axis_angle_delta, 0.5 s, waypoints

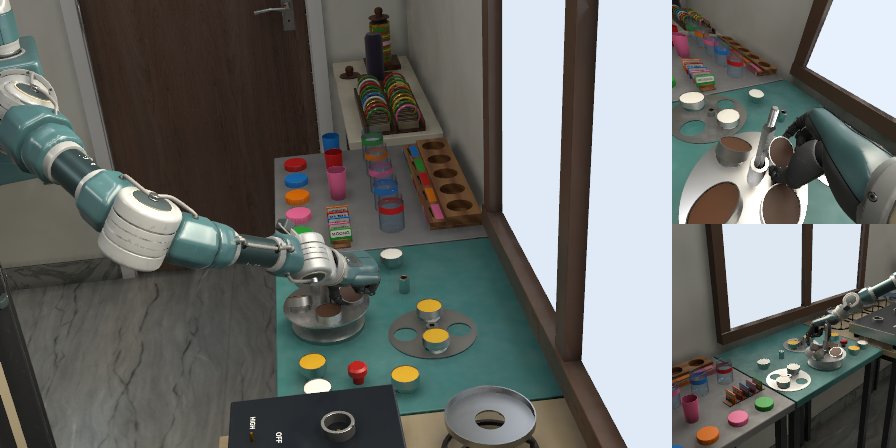R 566 -271 870, 6 40 -92, 96 22 16, 28, tips 15 16 124, 15 75 125, 6 44 64, -10 41 57, -21 41 52. Base. Camera 125 -1631 1745, 26 85 -46, 94 -34 -9

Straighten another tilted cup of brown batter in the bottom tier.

position: 0.1 0.0 1.4; rotation: -0.97 0.24 0.01 5.4; gripper: 1.4; thumb: 0.0 1.0 -0.1; index: 0.2 -1.2 -0.2; middle: 0.0 0.1 -0.1; ring: -0.1 0.1 -0.1; little: 0.0 0.1 -0.1
base: 0.0 0.0 0.0
